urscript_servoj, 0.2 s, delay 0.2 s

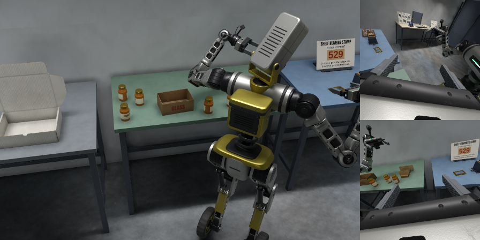R joints 0 43 54 126 -68 89 -28, 336 -323 302, 62 74 -26, 77 -63 5, 110. L joints 44 46 -6 111 -59 81 -30, 393 152 354, 7 -97 -24, -100 -8 2, 110. Torso joints 385. Base. Camera -1324 -403 1174, 68 42 -60, 53 -85 1
servoj([-0.0082, 0.7470, 0.9391, 2.2001, -1.1836, 1.5524, -0.4836]) # right
rq_move(0) # right
servoj([0.7740, 0.7976, -0.0988, 1.9408, -1.0211, 1.4050, -0.5213]) # left
rq_move(0) # left
set_torso([0.385])
set_base([0.000, 0.000, 0.0000])

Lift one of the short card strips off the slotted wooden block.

servoj([-0.0070, 0.7474, 0.9338, 2.2021, -1.1868, 1.5482, -0.4821]) # right
servoj([0.7738, 0.7988, -0.0974, 1.9392, -1.0197, 1.4064, -0.5219]) # left
set_base([0.000, 0.000, 0.1285])
